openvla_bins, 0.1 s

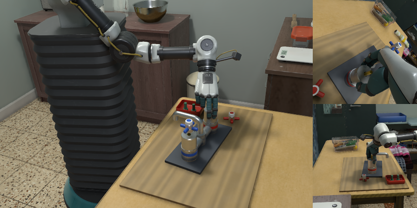R 191 25 1098, 7 86 50, -11 51 -85, 41, tips 14 17 124, 23 73 126, 6 73 126, -10 42 56, -22 41 51. Base. Camera 682, -7 -86 -50

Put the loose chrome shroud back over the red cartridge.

128 128 128 128 128 128 69 127 122 129 128 130 128 128 131 129 128 128 128 128 128 128 128 128 128
